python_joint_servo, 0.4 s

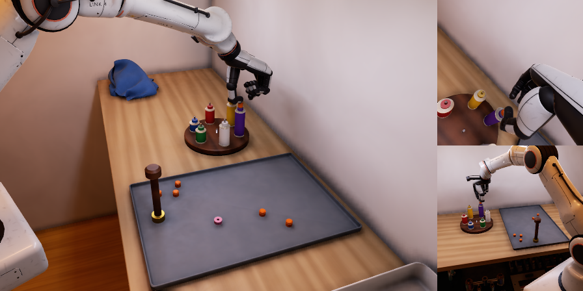R joints 0 42 68 -20 36 7, 868 -2 139, 3 0 -100, 99 -16 3, 9, tips 24 45 155, 25 89 157, 9 61 105, -14 57 94, -30 55 85. Torso joints 521. Base. Camera 112 -676 603, 58 62 -53, 73 -68 1
arm.servo_j([0.003, 0.739, 1.195, -0.345, 0.631, 0.116])
arm.gripper.move(0.009)
arm.move_thumb(0.024, 0.045, 0.155)
arm.move_index(0.025, 0.089, 0.157)
arm.move_middle(0.009, 0.061, 0.105)
arm.move_ring(-0.014, 0.057, 0.094)
arm.move_little(-0.030, 0.055, 0.085)
torso.move(0.521)
base.move(0.000, 0.000, 0.000)

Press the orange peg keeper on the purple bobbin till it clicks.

arm.servo_j([0.002, 0.731, 1.202, -0.351, 0.628, 0.123])
arm.move_thumb(0.025, 0.045, 0.156)
arm.move_index(0.024, 0.089, 0.157)
arm.move_middle(0.009, 0.062, 0.106)
arm.move_ring(-0.014, 0.058, 0.093)
